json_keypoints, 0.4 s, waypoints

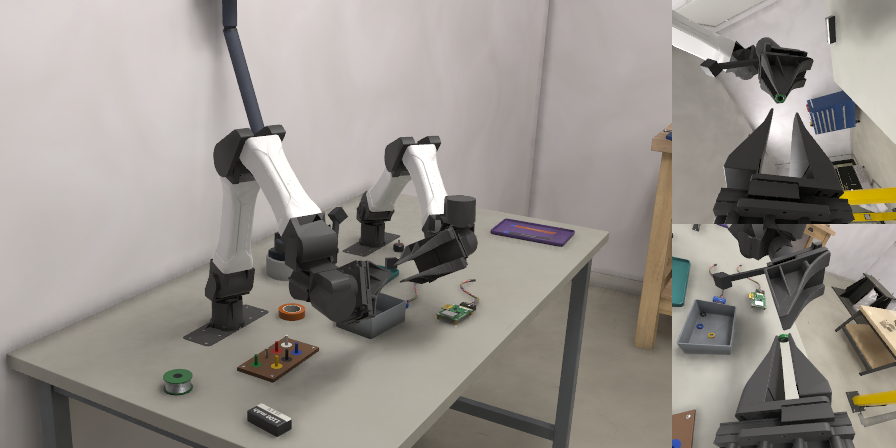R 389 -262 170, 38 85 -35, 83 -15 53, 13. L 404 -216 164, -1 -100 6, 52 -6 -85, 28. Camera 1037 -1504 720, -49 81 -31, 85 52 2
{"right": {"points": [342.7, -364.8, 212.3, 375.0, -259.7, 161.3, 402.3, -264.7, 178.9]}, "left": {"points": [405.1, -96.3, 156.9, 415.8, -217.4, 143.6, 391.2, -214.7, 184.4]}}

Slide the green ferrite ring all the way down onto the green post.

{"right": {"points": [302.1, -354.3, 216.5, 334.6, -277.8, 128.8, 358.6, -275.3, 144.4]}, "left": {"points": [414.5, -47.3, 187.0, 456.1, -154.7, 145.7, 432.9, -168.3, 185.2]}}
